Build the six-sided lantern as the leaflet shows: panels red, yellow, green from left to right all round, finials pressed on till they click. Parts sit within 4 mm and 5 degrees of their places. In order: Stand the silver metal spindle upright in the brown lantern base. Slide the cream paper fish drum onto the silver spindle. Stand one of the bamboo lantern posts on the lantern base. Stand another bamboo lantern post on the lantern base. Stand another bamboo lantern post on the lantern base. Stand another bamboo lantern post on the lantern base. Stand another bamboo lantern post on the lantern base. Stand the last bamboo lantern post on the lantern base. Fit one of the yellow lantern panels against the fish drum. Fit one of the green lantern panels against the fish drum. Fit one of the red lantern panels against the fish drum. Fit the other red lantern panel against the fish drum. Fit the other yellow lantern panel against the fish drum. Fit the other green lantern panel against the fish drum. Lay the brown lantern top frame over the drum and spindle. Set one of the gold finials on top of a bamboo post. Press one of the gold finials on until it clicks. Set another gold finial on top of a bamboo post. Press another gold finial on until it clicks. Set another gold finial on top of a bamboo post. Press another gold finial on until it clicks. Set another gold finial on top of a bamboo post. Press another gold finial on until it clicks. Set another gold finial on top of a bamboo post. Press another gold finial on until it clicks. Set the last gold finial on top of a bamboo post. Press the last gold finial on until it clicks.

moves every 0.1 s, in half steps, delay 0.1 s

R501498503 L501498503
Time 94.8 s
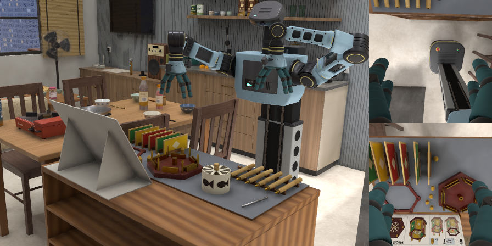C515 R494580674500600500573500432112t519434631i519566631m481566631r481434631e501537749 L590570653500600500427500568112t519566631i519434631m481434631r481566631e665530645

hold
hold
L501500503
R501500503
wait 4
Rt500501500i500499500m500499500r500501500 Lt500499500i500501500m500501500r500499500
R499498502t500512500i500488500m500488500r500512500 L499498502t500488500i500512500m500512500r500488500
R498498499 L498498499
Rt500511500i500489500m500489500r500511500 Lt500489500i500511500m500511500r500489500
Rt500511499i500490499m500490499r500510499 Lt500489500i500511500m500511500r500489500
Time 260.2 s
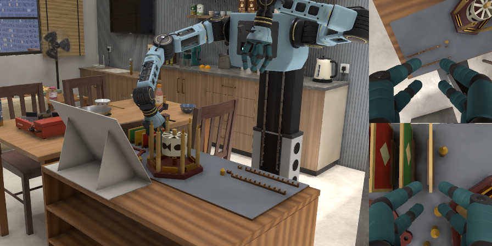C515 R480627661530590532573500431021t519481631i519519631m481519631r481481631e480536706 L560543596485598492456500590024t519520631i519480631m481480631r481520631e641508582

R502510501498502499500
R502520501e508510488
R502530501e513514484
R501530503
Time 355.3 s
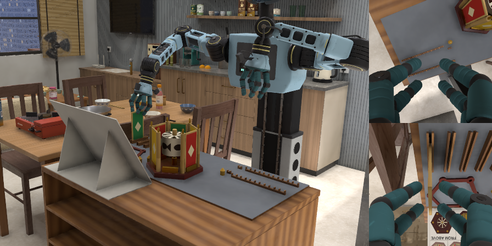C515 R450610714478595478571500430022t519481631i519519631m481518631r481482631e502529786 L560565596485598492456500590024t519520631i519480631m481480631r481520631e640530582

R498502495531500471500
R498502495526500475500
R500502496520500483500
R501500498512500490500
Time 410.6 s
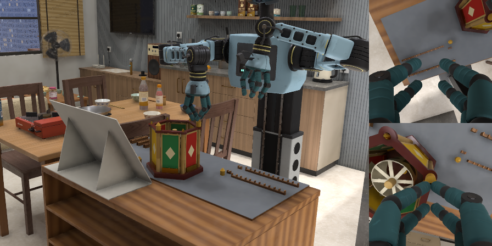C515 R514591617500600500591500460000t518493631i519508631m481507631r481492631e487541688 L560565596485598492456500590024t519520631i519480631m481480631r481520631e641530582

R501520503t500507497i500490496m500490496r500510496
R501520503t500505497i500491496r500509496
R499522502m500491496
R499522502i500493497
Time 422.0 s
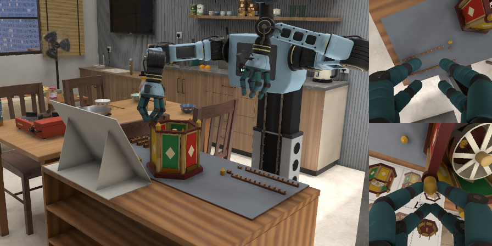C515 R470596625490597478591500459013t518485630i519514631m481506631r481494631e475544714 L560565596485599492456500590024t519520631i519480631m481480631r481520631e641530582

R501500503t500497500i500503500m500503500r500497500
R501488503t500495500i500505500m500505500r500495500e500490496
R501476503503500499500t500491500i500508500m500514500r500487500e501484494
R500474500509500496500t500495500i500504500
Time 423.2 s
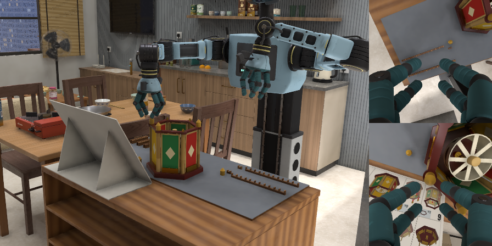C515 R470590624500600499591500459027t518479631i519522631m481521631r481479631e479540702 L560565596485599492456500590024t519520631i519480631m481480631r481520631e641530582

hold
hold
R502500501t500504500i500495500m500494500r500506500
R502502501
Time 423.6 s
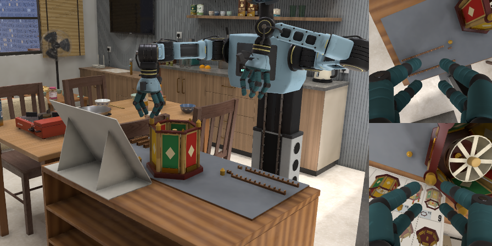C515 R470590624500600500591500459026t518479631i519521631m481521631r481479631e480540701 L560565596485598492456500590024t519520631i519480631m481480631r481520631e641530582

Rt500504500i500495500m500494500r500506500
Rt500504500i500495500m500494500r500506500
Rt500504500i500495500m500494500r500506500
Rt500504500i500495500m500494500r500506500
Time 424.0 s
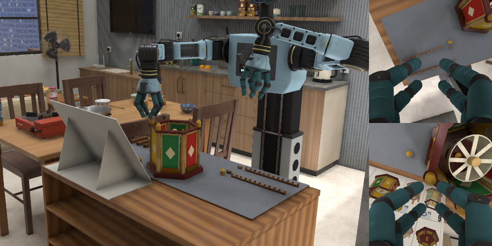C515 R470591624500600500591500459015t518484631i519515631m481514631r481487631e480540701 L560565596485598492456500590024t519520631i519480631m481480631r481520631e641530582

Rt500504500i500495500m500494500r500506500
R501500503t500504501i500495500m500494500r500506500
R501508503t500504501i500495500m500494500r500505500
R501516503t500505500i500495500
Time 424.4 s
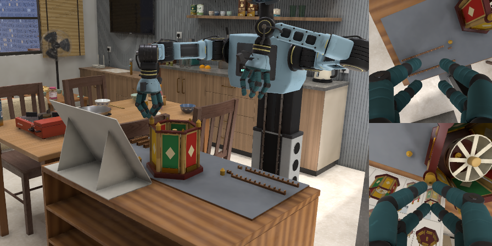C515 R470591624500600500591500459004t518489631i519510631m481507632r481493632e480540701 L560565596485598492456500590024t519520631i519480631m481480631r481520631e641530582

R503520504t500506499i500495500m500497499
R503518504t500505498i500495498m500492497r500508497
R501518503t500505498i500492496m500488495r500512495
R501522503m500489495
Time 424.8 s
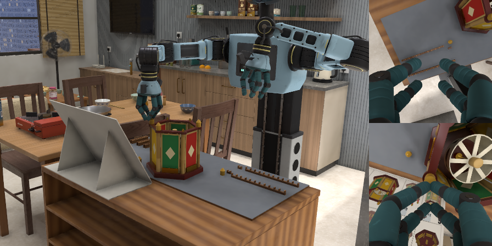C515 R470593624500600500591500459000t518493631i519506631m481506632r481494632e480541701 L560565596484598492456500590024t519520631i519480631m481480631r481520631e641530582

hold
Rt500505498
hold
hold
R498500504t500503500i500496499m500495498r500506498
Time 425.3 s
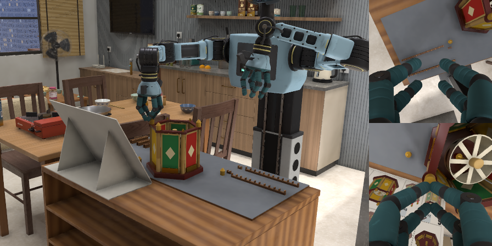C515 R470593624500600500591500459000t518493630i519506630m481506632r481494632e480541700 L561565596484598492456500590024t519520631i519480631m481480631r481520631e640530582

R498484504t500500501i500500501m500501500r500501500
R496466503497500501500t500498500i500502500m500502500r500498500
R491450504496500503500t500496500i500504500m500504500r500496500
R468444511495502511500t500489500i500511500m500512499r500487499
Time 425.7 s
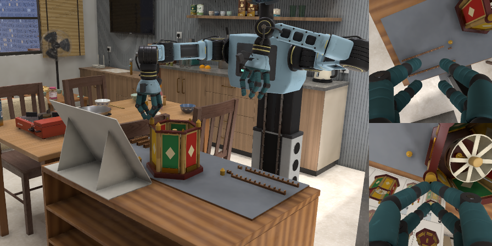C515 R469591624500600500591500459000t518492631i519507631m481508632r481493633e480541700 L560565596485599492456500590024t519520631i519480631m481480631r481520631e640530582

R438448516490504520500t500487500i500514500m500515499r500484499e491470518
R406462522484506528500r500488499e485474535
R385480527479508532500i500507500
R386506534477512533500t500498500
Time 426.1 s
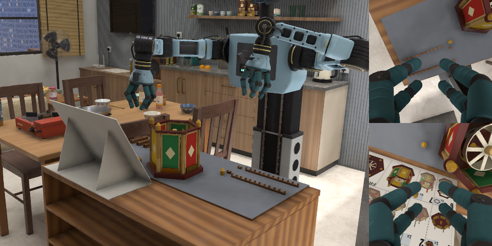C515 R458583626489599494590508456025t518479631i519520631m481521632r481479632e478536704 L560565596484598492456500590024t519520631i519480631m481480631r481520631e641530582

R400532539475516532500
R436568542474518525500
R473598540476518517500
R510616534478518507500
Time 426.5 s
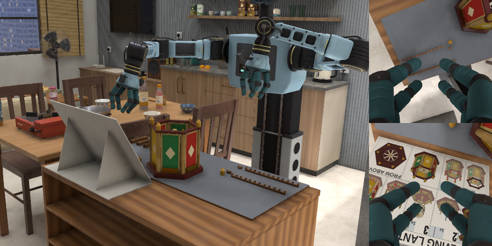C515 R442589632471594482583515447028t518478631i519522631m481523631r481477631e475538716 L560565596485598492456500590024t519520631i519480631m481480631r481520631e641530582

R532626530480516499500
R547628526483514494500e501546538
R550628525486514493500
R551626524486514493500
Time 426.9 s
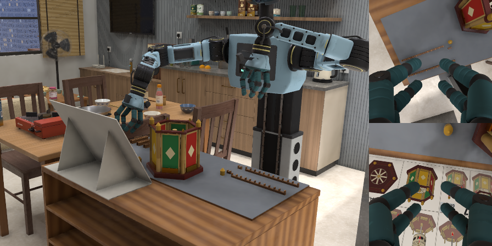C515 R447610636469592475578509438028t518478631i519522631m481523631r481477631e474547725 L560565596485599492456500590024t519520631i519480631m481480631r481520631e641530582

R549620523486512493500
R542598519488510494500
R530570515491508495500
R520540510
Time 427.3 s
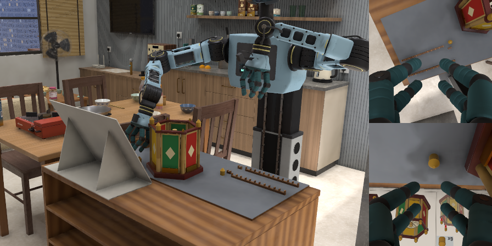C515 R454630640470591470573502432028t518478631i519522631m481523631r481477631e475555729 L560565596485599492456500590024t519520631i519480631m481480631r481520631e641530582

hold
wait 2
R501500503
hold
R501506503
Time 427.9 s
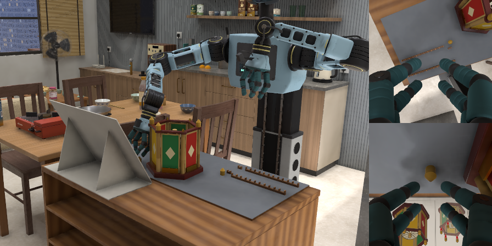C515 R456633640470591469572500431028t518478631i519522631m481523631r481477631e476557729 L560565596485599492456500590024t519520631i519480631m481480631r481520631e641530582

R500518500
R500530500
R500536500
R502530501
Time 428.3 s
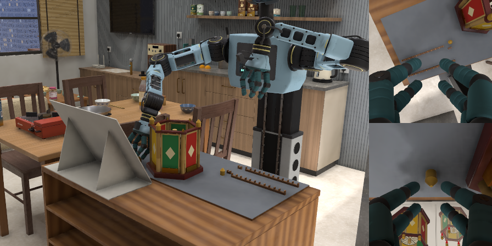C515 R456637640471591470572500431028t518478631i519522631m481523631r481477631e476558729 L560565596485598492456500590024t519520631i519480631m481480631r481520631e641530582

R502518501
hold
hold
hold
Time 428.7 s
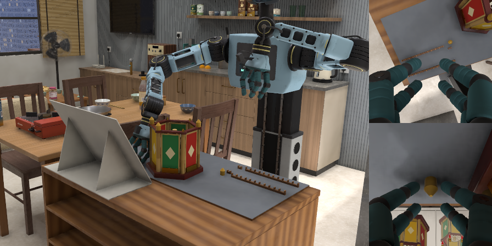C515 R456640640471591469572500431028t518478631i519522631m481523631r481477631e477560728 L560565596485598492456500590024t519520631i519480631m481480631r481520631e641530582

R502500501t500505500i500496500m500494499r500506499
R502502501
Ri500496500m500495500r500506500
Rt500505500i500496500m500496500r500505500
Ri500496500m500496500r500504500
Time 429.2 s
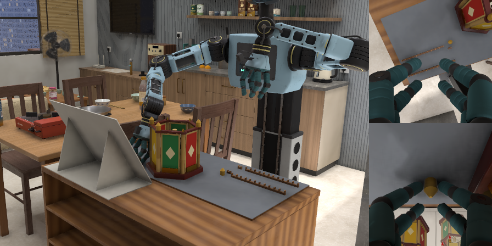C515 R456641640471591469572500431019t518483631i519518631m481518631r481483631e477560727 L560565596485599492456500590024t519520631i519480631m481480631r481520631e641530582

Rt500505500i500496500m500495500r500505500
Rt500499500i500501500r500505500
R501496503t500499500m500496500r500505500
R501480503m500495500r500505500
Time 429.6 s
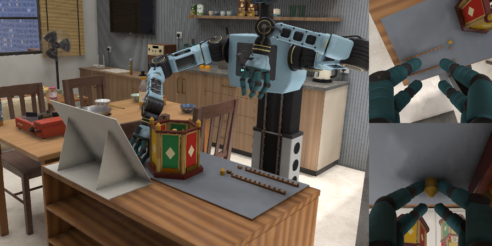C515 R456641640471591469572500431016t518485631i519517631m481513631r481488631e477560727 L560565596485598492456500590024t519520631i519480631m481480631r481520631e641530582

R499460502502500501500r500505500
R493430501505498507500m500495500r500505500
R484406501512492515500m500495500r500504500e488456496
R474386498518488522500m500495500
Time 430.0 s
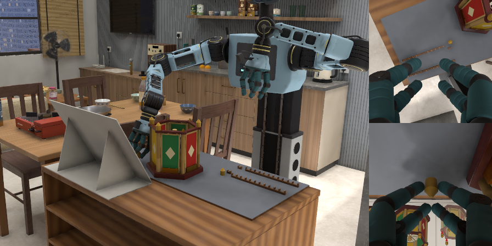C515 R455633640469590471573503431017t518484631i519518631m481508631r481494631e476558729 L560565596485599492456500590024t519520631i519480631m481480631r481520631e641530582

R468376497523486530500t500503499i500496499m500497498r500504498
R466372496527486531500t500507498i500490498m500492496r500509496
R465370494526484533500t500505500i500496500m500497499r500502499
R465370494527484531500t500502499i500497499m500495498r500505498
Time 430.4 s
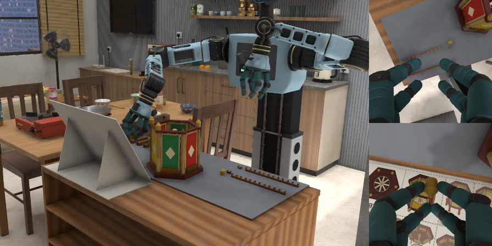C515 R449613640457588479576523439014t518486631i519516631m481507631r481495631e474550727 L560565596485599492456500590024t519520631i519480631m481480631r481520631e640530582

R468370493527484531500t500505498i500492497m500490496r500510496
R471368490525484531500t500507496i500487494m500486493r500514493e499444466
R480370487523484530500e504442466
R502380483520482523500t500507497i500487495m500486493r500514493
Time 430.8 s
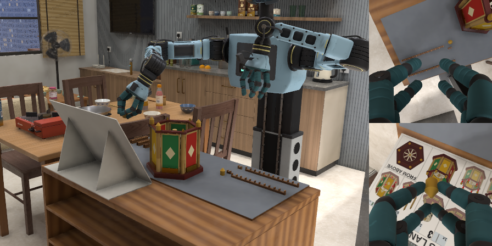C515 R444591638443581486576544452013t518487630i519516631m481506631r481495631e474541723 L560565596485599492456500590024t519520631i519480631m481480631r481520631e640530582

R529398483515480514500i500488496
R564432483507480499500
R593466484502480487500
R615498486496482478500
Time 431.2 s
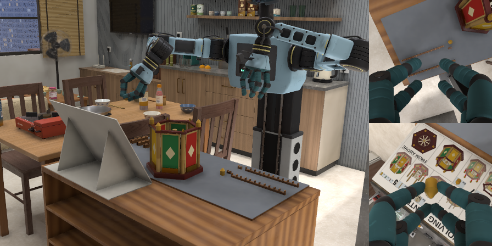C515 R449575635440579486577552464013t518487630i519516631m481506631r481495631e474534720 L560565596485599492456500590024t519520631i519480631m481480631r481520631e640530582

R624516489490482470500
R629526494488484467500
R630528496489486465500e498512504
R631526497489486465500
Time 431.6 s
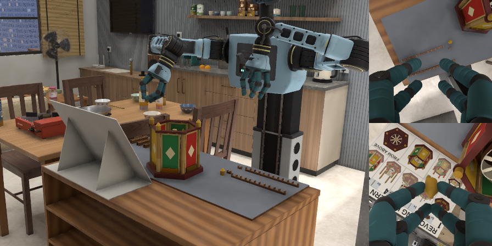C515 R470577633455586476588538470013t518487630i519516631m481506631r481495631e474535720 L560565596485599492456500590024t519520631i519480631m481480631r481520631e640530582

R631522497489486465500
R633518498489484465500
R632516500489486465500
R629514503489488465500
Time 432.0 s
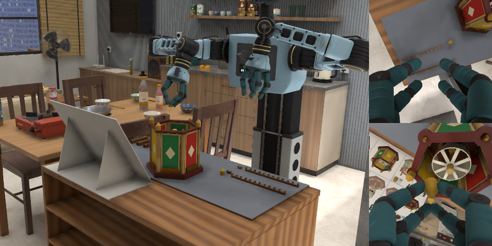C515 R492581632474591467595519476013t518487630i519516631m481506631r481495631e474537719 L560565596485599492456500590024t519520631i519480631m481480631r481520631e640530582

R622516508488492467500
R597520516489502472500
R566526525491512478500
R520532531495522488500
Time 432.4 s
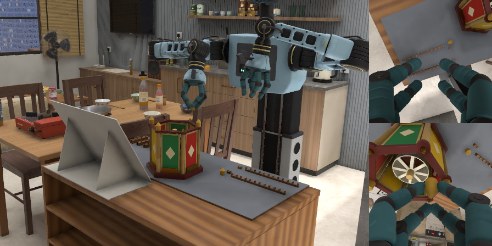C515 R511584632490591460598501478013t518487630i519516631m481506631r481495631e474540717 L560565596485599492456500590024t519520631i519480631m481480631r481520631e640530582

R482534536497528496500
R465530534499528502500
R466522528500522504500
R478512516500514504500
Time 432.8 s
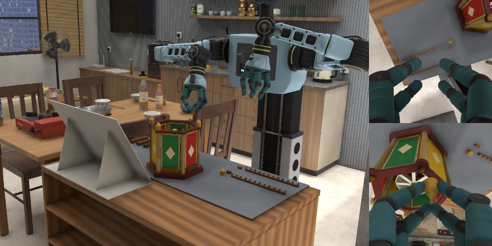C515 R509589638486591460593499464013t518487630i519516631m481506631r481495631e474544722 L560565596485598492456500590024t519520631i519480631m481480631r481520631e640530582

R489506508
R498502504
hold
hold
R499500502
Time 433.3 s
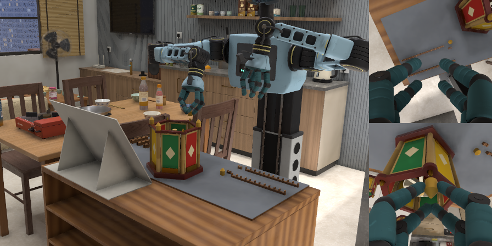C515 R507591639483591461591500460013t518487630i519516631m481506631r481495631e474544724 L560565596485599492456500590024t519520631i519480631m481480631r481520631e640530582

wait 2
R500500500
R500506500
R502510501e501500498
R501514503
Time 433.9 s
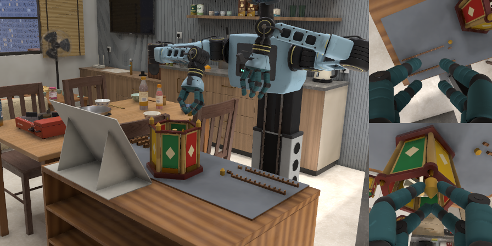C515 R507591639483591461591500460013t518487630i519516631m481506631r481495631e474544724 L560565596485598492456500590024t519520631i519480631m481480631r481520631e640530582

R501516503
R501518503
R501516503
hold
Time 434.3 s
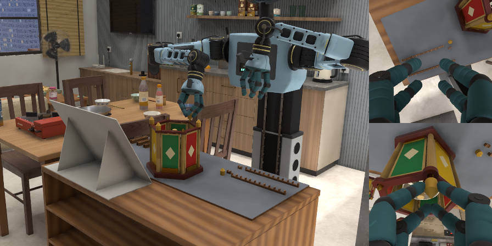C515 R507594639483591461591500460013t518487630i519516631m481506631r481495631e474545724 L560565596485599492456500590024t519520631i519480631m481480631r481520631e641530582

hold
Rt500507498i500487495
hold
hold
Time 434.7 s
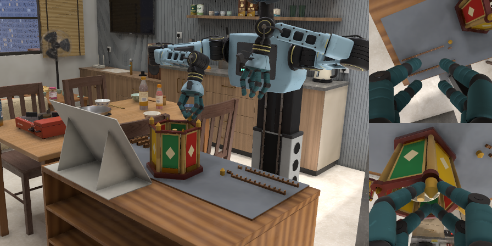C515 R507595639483591461591500460013t518486630i519516631m481506631r481495631e474545724 L560565596485599492456500590024t519520631i519480631m481480631r481520631e641530582

R502502501t500504499i500494498m500493497r500507497
Rt500500499i500501500m500499500r500499500
Rt500498500i500502500m500502500r500498500
Rt500496500i500504500m500504500r500496500
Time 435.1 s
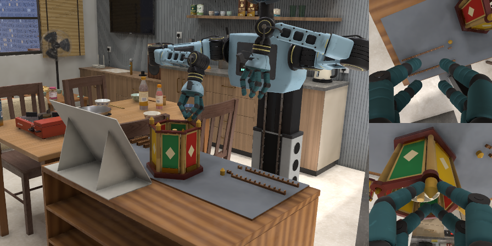C515 R507595639483591461591500460014t518486631i519516631m481507631r481494631e474546724 L560565596485598492456500590024t519520631i519480631m481480631r481520631e641530582

R501488503503500499500t500492500i500508500m500513500r500487500
R501478503505500498500i500507500r500486500
R500476500513500493500t500498500i500502500m500510500
R499482497522500491500i500498500
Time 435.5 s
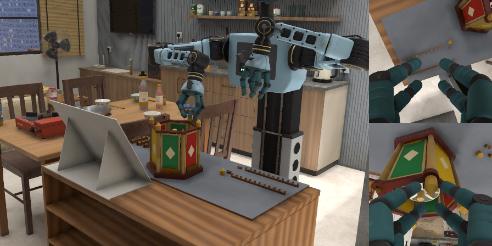C515 R507594639483591462591500460028t518479631i519523631m481516631r481484632e474545723 L560565596485599492456500590024t519520631i519480631m481480631r481520631e641530582

R498488495531500487500
R498490495538500483500
R498490495540500482500
R500490496540500482500
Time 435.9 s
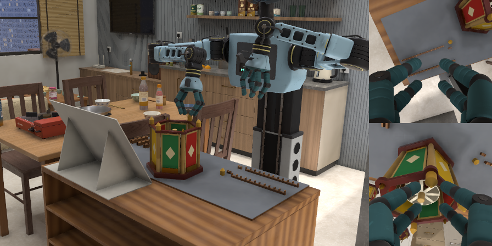C515 R506592638490597477591500460025t518480631i519521631m481521631r481479631e474543717 L560565596485598492456500590024t519520631i519480631m481480631r481520631e641530582

R502490496532500485500
R501492498523500489500
hold
R501498503505500498500
